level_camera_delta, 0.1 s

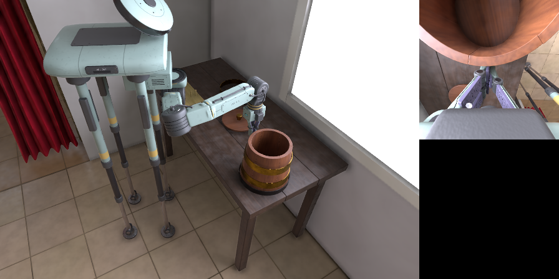R 199 915 1018, 1 100 -1, -86 0 -52, 0. Base. Camera 1103, 0 69 73, 100 -1 0

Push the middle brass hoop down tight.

R500507500
